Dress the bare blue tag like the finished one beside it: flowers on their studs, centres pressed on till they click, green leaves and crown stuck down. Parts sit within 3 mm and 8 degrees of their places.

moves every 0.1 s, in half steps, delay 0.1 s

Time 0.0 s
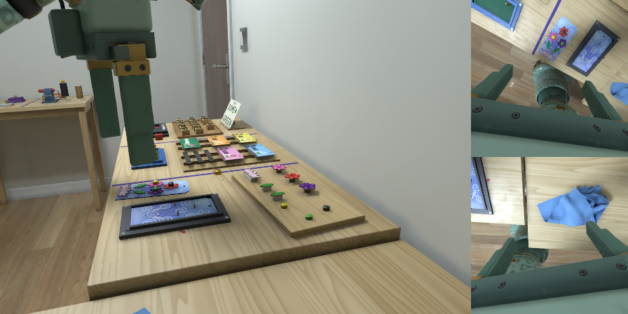C518 R472523331500600500551501414110e468472258 L444508433500600500552500414110e379469462

hold
B500502497
B501506489
B503511479
L498500501 B505516468
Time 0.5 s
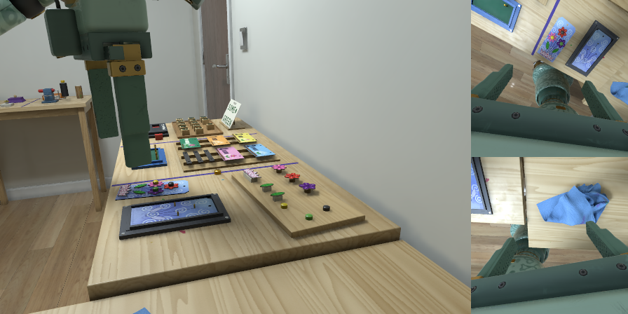C518 R471523330500600501549501413110e467472257 L445508432500600500550500413110e381469463

R500500500 B506522458
B508527449
B509530441
R498498501 B510534434
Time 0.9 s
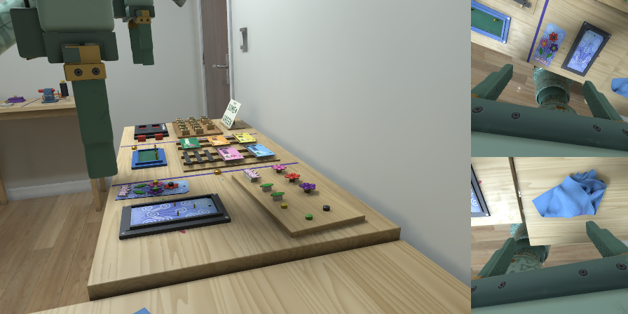C518 R466523324500600501535501406110e449472253 L457508429500600500535500406110e399469469

B511537430
B512539425
B513540422
B513541420
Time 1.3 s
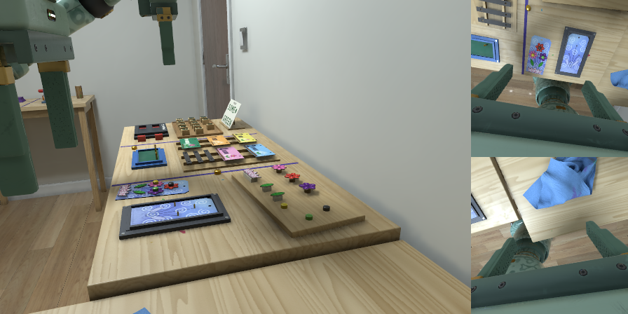C518 R458523317500600501516501401110e431472251 L470508422500600500516500401110e417469473

B513540422
B512539424
B511538427
B511535432
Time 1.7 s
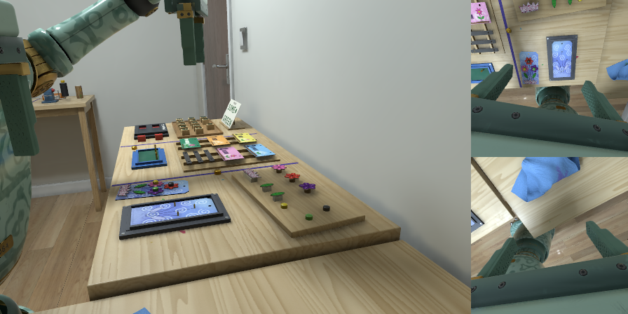C518 R448523312500600501492501400110e405472254 L484508411500600500493500400110e445469472

B510531438
B508528446
B506524454
B505519464
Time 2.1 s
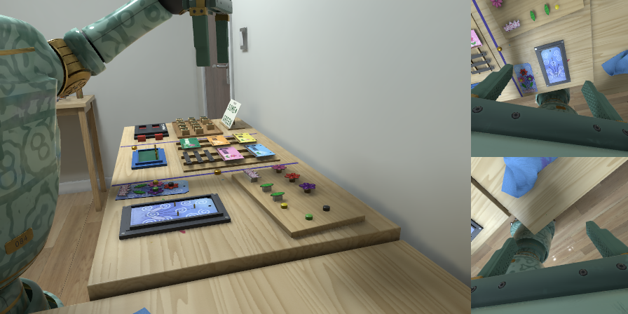C518 R439524309500600501474501403110e386472260 L492508400500600500475500403110e466469467

B504514474
B502508485
hold
hold
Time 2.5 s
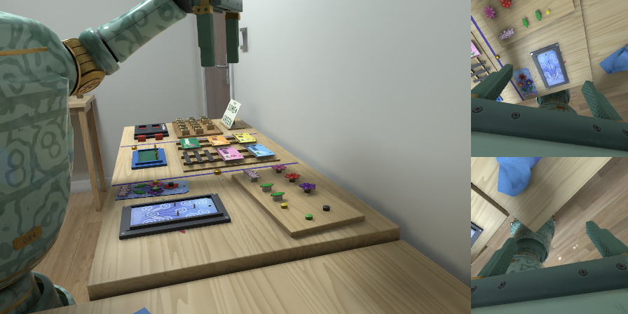C518 R436524309500600500468500405110e378472264 L495508396500600500468500405110e475469464

hold
hold
L520516510500508500460
L540534521500516500460
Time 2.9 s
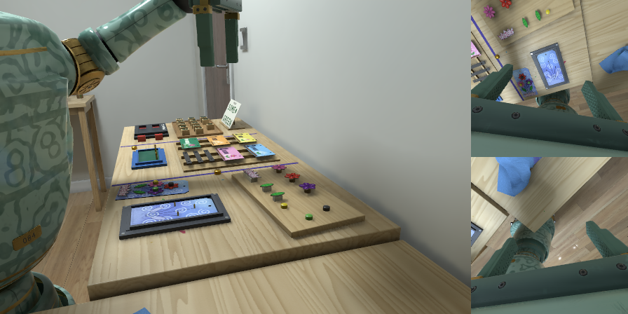C518 R436523309500600500468501405110e378472264 L495508396500600500468500405110e475469464

L559552531500520500460
L570562536500520500468
L573568536499518498500
L573572536499520498500
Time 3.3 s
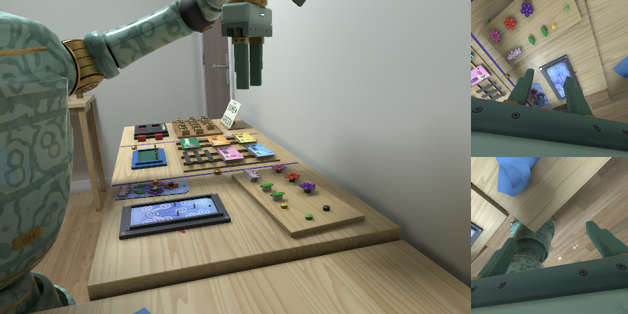C518 R436523309500600500468501405110e378472264 L509520403499600500454500411048e480479467

L572574535500520500500
L569576534502520499500
L565580532500518497500
L561584530499518498500
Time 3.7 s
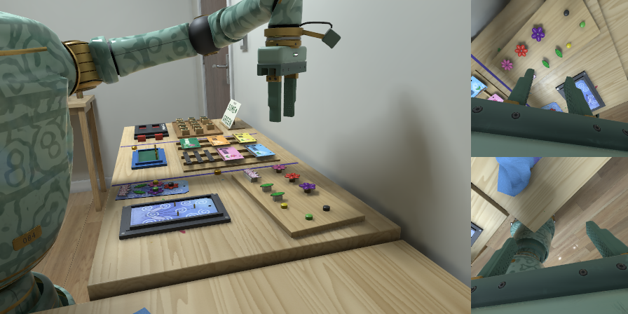C518 R436523309500600500468501405110e378472264 L524537411499600500441500419048e484493469

L553586526499520498500
L545586522499520498500
L532578514500520497500
L519564509500518497500
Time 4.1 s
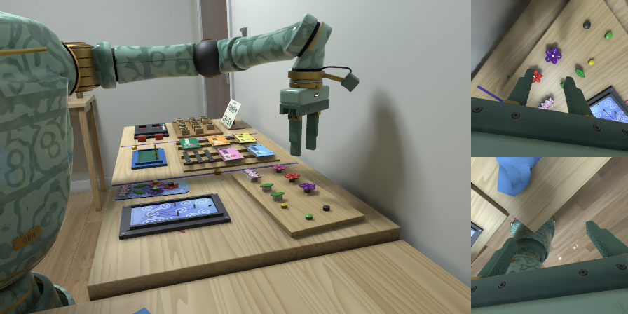C518 R436523309500600500468501405110e378472264 L536558417499600500429499430048e485509468

L510546503499514498500
L506528501499510498500
L500512500
hold
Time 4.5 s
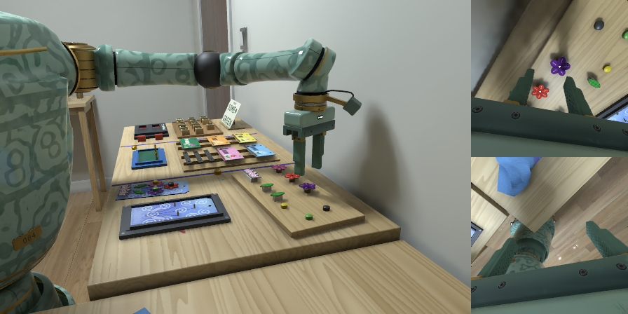C518 R436523309500600500468501405110e378472264 L537565417499600500424500436048e485513467

hold
hold
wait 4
L497496490500516500497
L496496481500530500500
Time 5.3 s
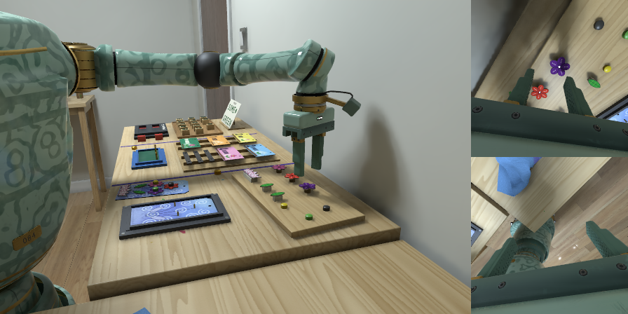C518 R436523309500600500468500405110e378472264 L537565417500600500423500437048e485514467

L494504482500536500500
L496510488500534500500
L498510494500526500500
L498508497500518500500
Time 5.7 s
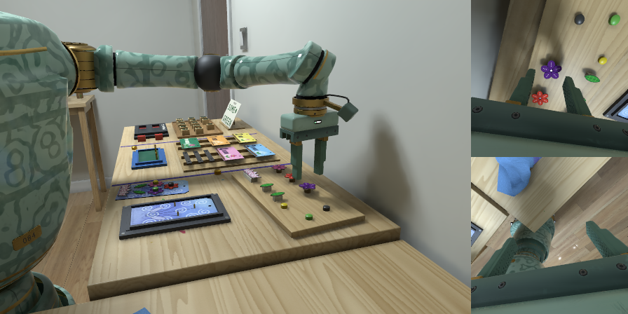C518 R436523309500600500468500405110e378472264 L536567413499600500408499460045e486516465

L499504498
hold
hold
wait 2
L498500501
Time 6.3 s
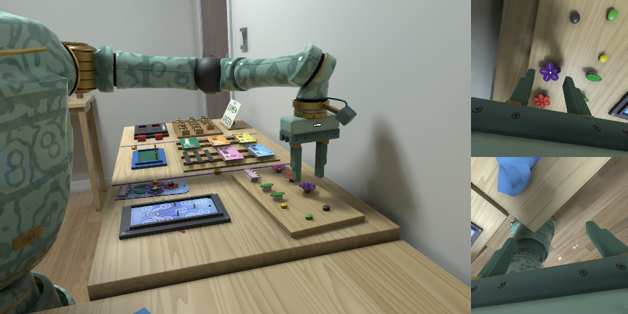C518 R436523309500600500468501405110e378472264 L536568413499600500407499464045e486516464

L498502501
L500506500
L500510500
L500510500
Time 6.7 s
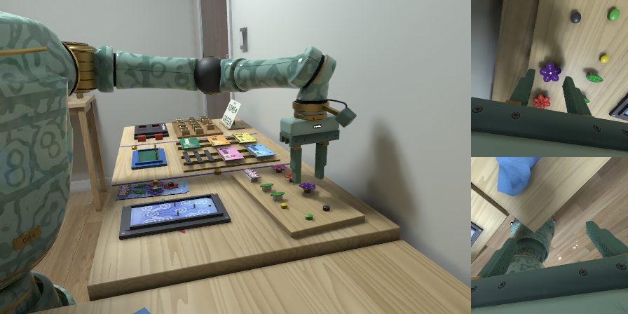C518 R436523309500600500468501405110e378472264 L536569413499600500407499464045e486517464

L498510501
L497510500
L498510501
L500508500
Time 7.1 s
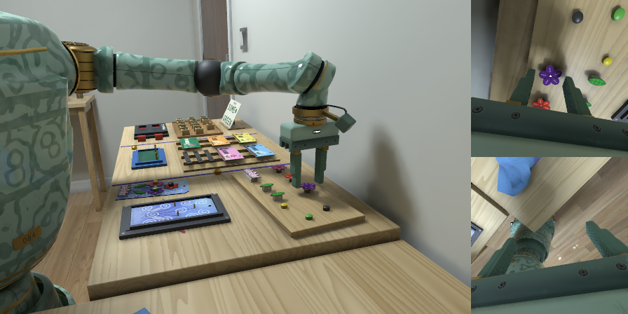C518 R436523309500600500468501405110e378472264 L536572413499600500407499463045e486518464

hold
hold
L498498501500500500482
hold
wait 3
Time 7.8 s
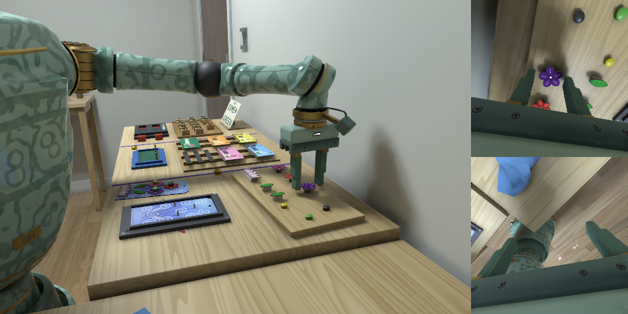C518 R436523309500600500468501405110e378472264 L536572413499600500407499463045e486519464

hold
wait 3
L499498498500500500490
hold
hold
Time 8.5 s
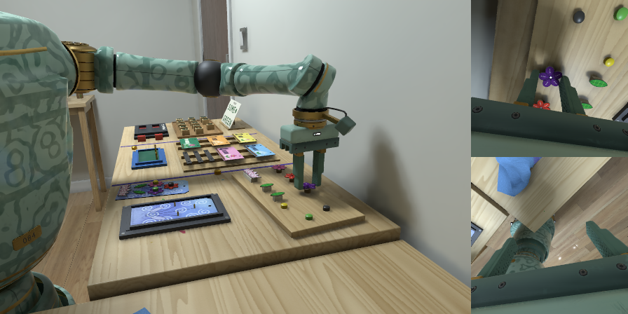C518 R436523309500600500468500405110e378472264 L536572413499600500407499463033e486519464

L498498501
L498490501
L496480501499502498500
L477472495499506498500
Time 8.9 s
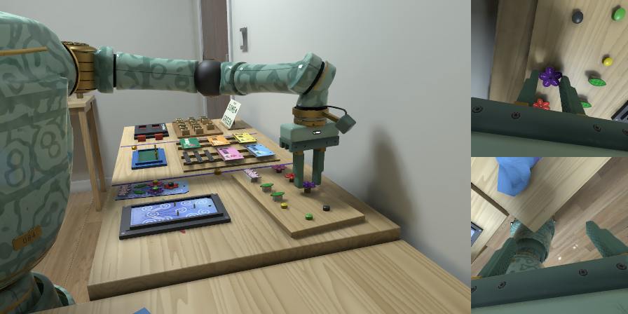C518 R436523309500600500468501405110e378472264 L536571413499600500407499464033e486518464

L452468488500512500500
L427470481500516500500
L410476478500516500500
L403484478501514502500
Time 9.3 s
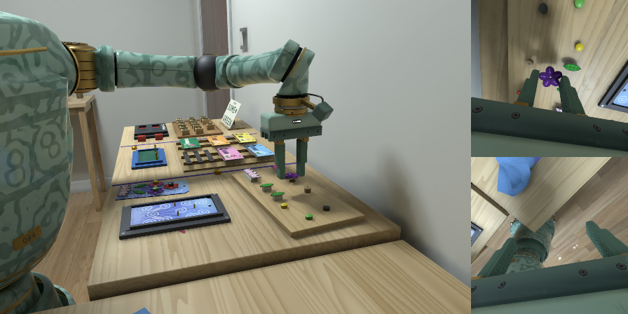C518 R436523309500600501468501405110e378472264 L522564409501600500404501474033e484515471

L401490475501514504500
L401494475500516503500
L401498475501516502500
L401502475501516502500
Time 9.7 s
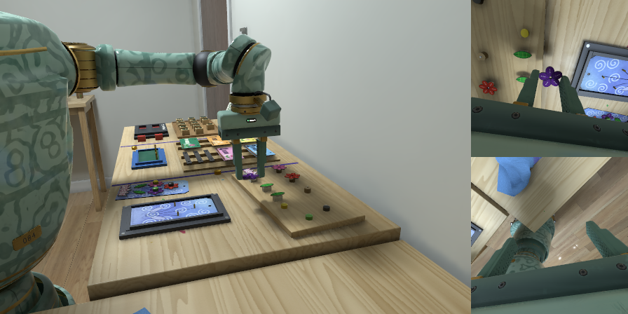C518 R436524309500600501468501405110e378472264 L503563404501600500401501483033e483513474

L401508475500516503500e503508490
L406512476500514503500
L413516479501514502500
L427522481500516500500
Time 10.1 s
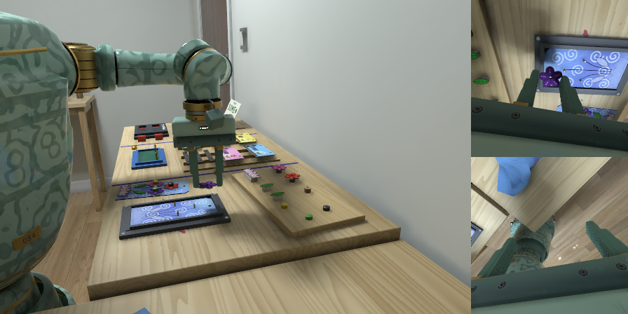C518 R436523309500600500468500405110e378472264 L481565399500600500400500496033e484514470

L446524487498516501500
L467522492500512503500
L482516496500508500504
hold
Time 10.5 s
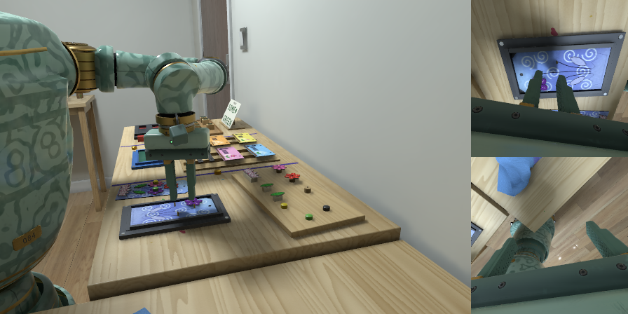C518 R436523309500600500468500405110e378472264 L473570397500600500400500505023e485517468

hold
L504496505500486500516
L507492510500472500500
L509492513500466500500
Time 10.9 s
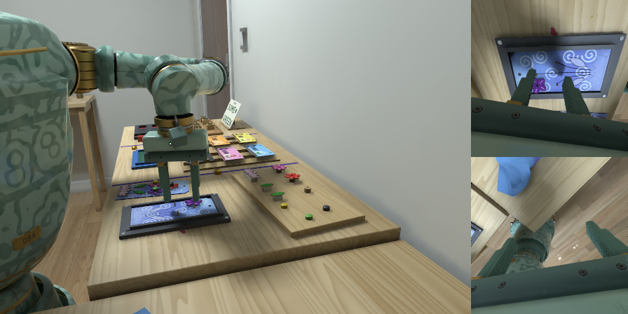C518 R436523309500600500468501405110e378472264 L473570397501600500400501498043e485517468

L512494516500466500500
L514496517500466500500
L513500515500466500500
L511502515500466500500
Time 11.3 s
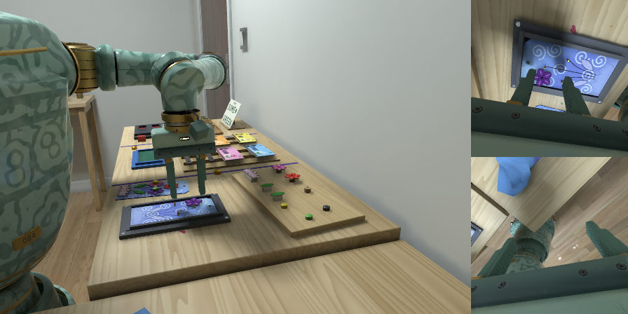C518 R436523309500600500468501405110e378472264 L476569400500600500404500473043e484514472

L508504511500466500500
L506504508500466500500
L505504506500468500500
L502504503498476501500
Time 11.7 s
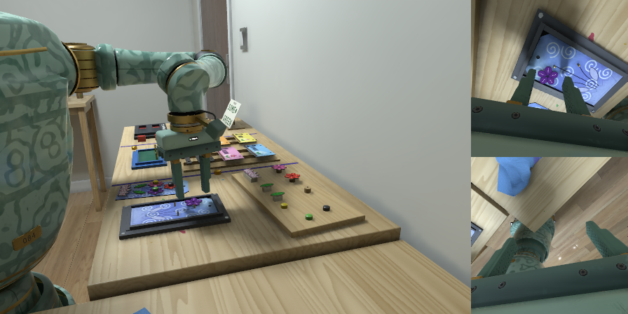C518 R436523309500600500468501405110e378472264 L478570403501600500414501449043e483513474

L500504503498484501500
L498502501500492500500
hold
hold
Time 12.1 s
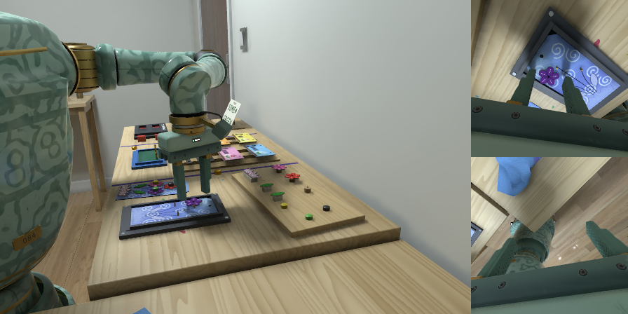C518 R436523309500600500468501405110e378472264 L478571403500600500420500440043e483513475

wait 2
L500500500
L500502500
L498506501
L498510501
L498510501
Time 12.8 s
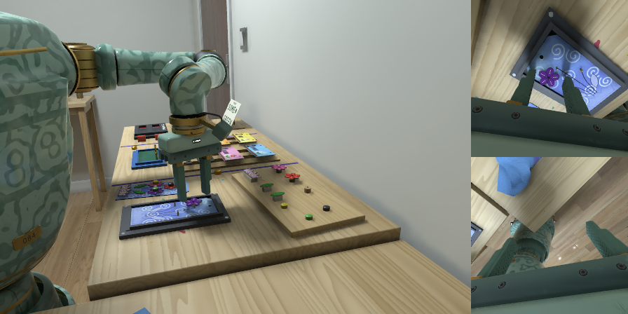C518 R436523309500600500468501405110e378472264 L478571403500600500420500440043e483513475

L500510500
L500510500
L500510500
L498508501
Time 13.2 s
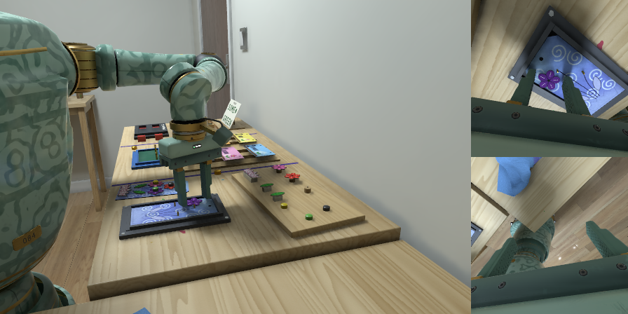C518 R436523309500600500468501405110e378472264 L478574403500600500420500440043e483515475

L498504501
hold
hold
L500498500500500500485
hold
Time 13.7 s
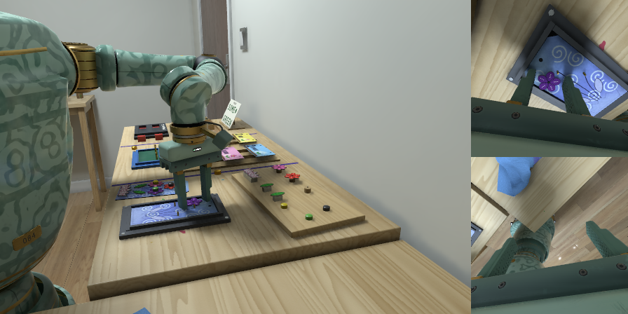C518 R436523309500600500468501405110e378472264 L478575403500600500420500440043e483515475

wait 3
L498500501500500500490
hold
hold
L500498500
L500490500
L499482498500502500500
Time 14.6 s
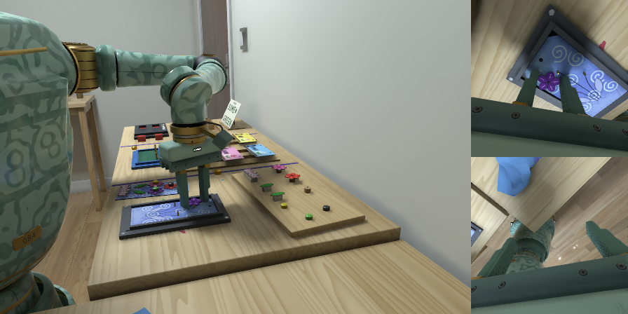C518 R436523309500600500468501405110e378472264 L478575403500600500420500440034e483515475

L491476487500512500500
L483474473500524500500
L479482461500530500500e513500453
L477492455500530500500e513508446
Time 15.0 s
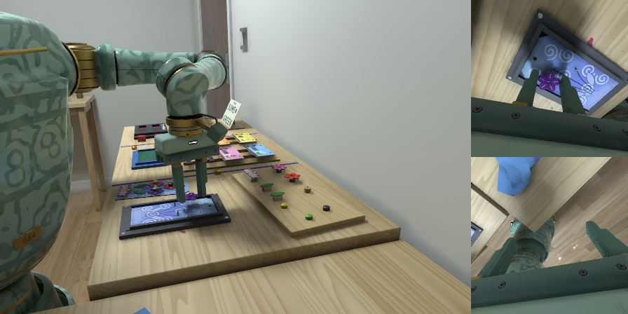C518 R436523309500600500468500405110e378472264 L476570400500600500415500448034e484513472

L478502459500530500500
L483508470500530500500
L490510483500524500500
L496510491500514500500
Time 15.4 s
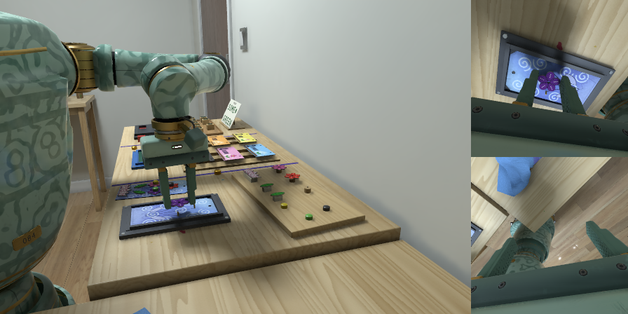C518 R436523309500600500468500405110e378472264 L472571391500600501404500471034e487515461

L498506497497506500500
hold
L498498501500500500500
hold
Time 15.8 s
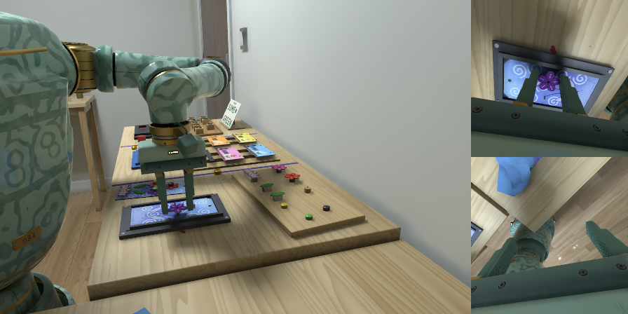C518 R436523309500600500468500405110e378472264 L472572390500600499403500476034e486517461

hold
L500500500
L500502500500502500500
L500504500
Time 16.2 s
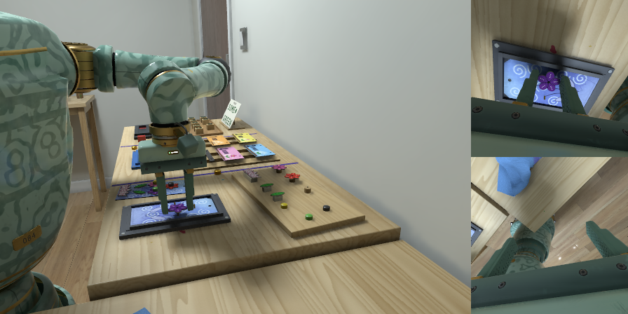C518 R436523309500600500468501405110e378472264 L472572390500600500403500476034e486516461

L498506501
L498506501
L498506501
L500508500
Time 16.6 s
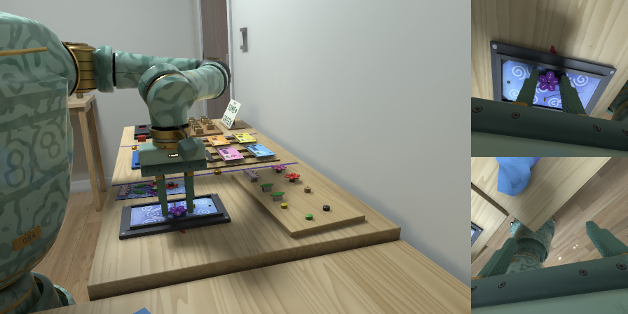C518 R436523309500600500468501405110e378472264 L472573390500600500403500476034e486517461

L500508500
L500506500500500500510
L498502501500500500506
hold
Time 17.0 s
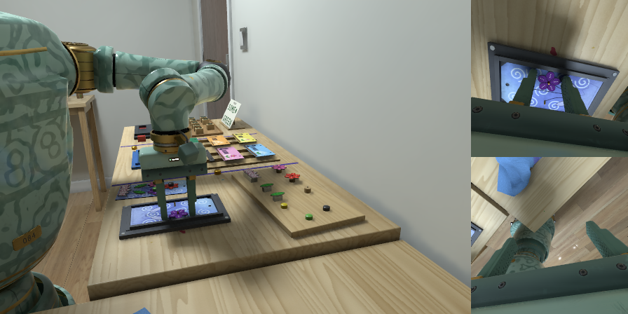C518 R436523309500600500468501405110e378472264 L472575390500600500403500476044e486519461

hold
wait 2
L500490500
L502480503
L518470519500494500500
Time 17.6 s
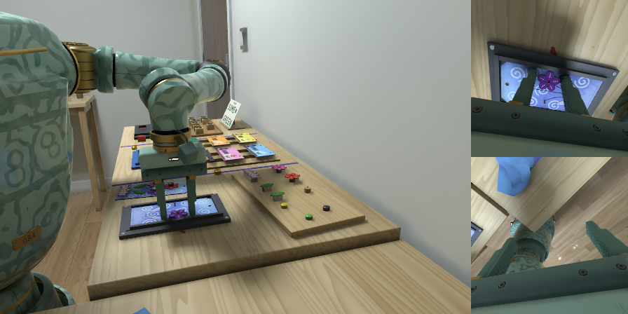C518 R436523309500600500468501405110e378472264 L472574390500600500403500476040e486517461

L538464539500486500508
L559466558500484500500
L570474570500484500500
L576482576500484500500
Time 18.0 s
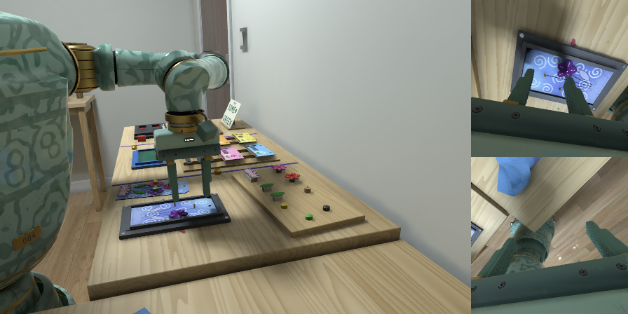C518 R436523309500600501468501405110e378472264 L480568398500600500405500469048e485513470

L576488576502484499500e474502563
L575492577502484499500
L576494576502484499500
L578496577502484499500
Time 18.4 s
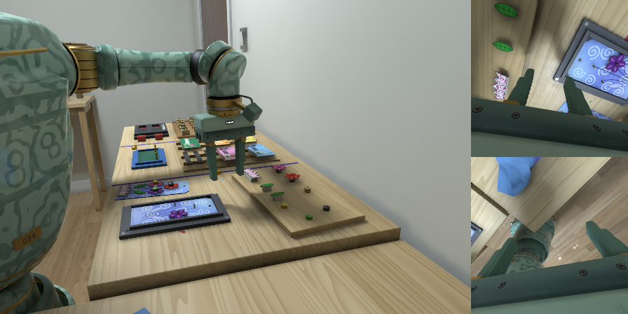C518 R436524309500600501468501405110e378473264 L496565415499600500410499457048e479512485

L576500576499484498500
L575504574499484498500
L573506571502484499500
L562508559502484499500
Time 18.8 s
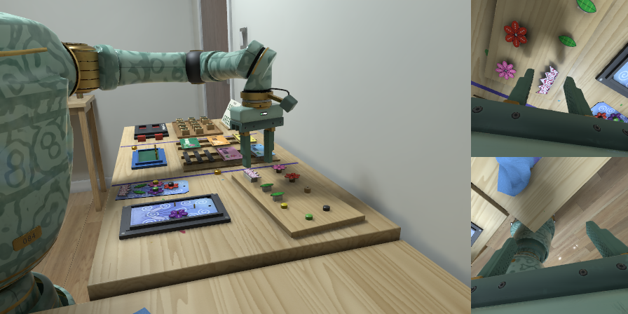C518 R436523309500600500468501405110e378473264 L515565433499600499416499445048e474513493

L548512547502486499500
L531514532500488497500
L517512517500492497500
L507506507
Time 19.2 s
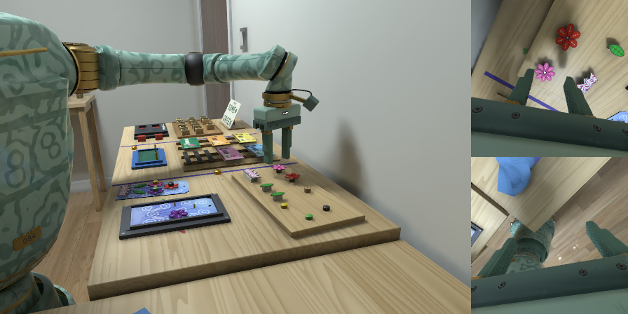C518 R436523309500600500468501405110e378473264 L525568443500600500422500437048e473514493

L501500502500498500500
hold
L500498500500500500500
L499500498
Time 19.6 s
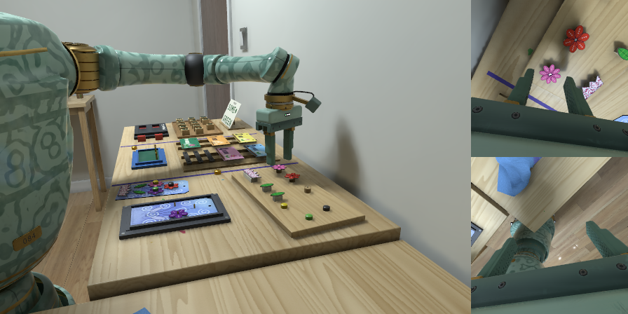C518 R436523309500600500468501405110e378473264 L525568443500600500423500436048e473514493

hold
hold
hold
L498508501
L497516500
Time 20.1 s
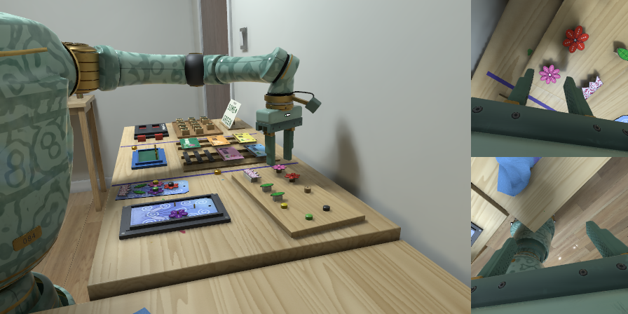C518 R436523309500600500468500405110e378473264 L525568443500600500423500437048e473515493

L499516498
L500512500
L500506500
L498502501
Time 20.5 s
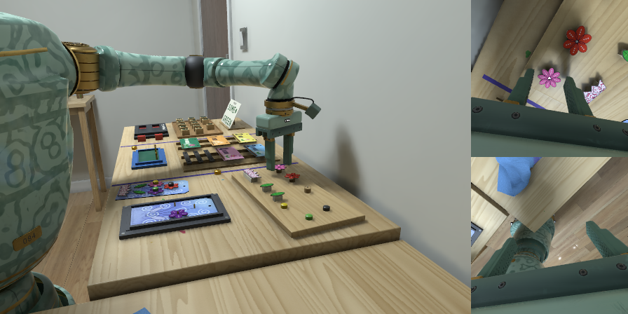C518 R436523309500600500468501405110e378473264 L525572443500600500423500437048e473516493

hold
hold
L500500500500500500479
hold
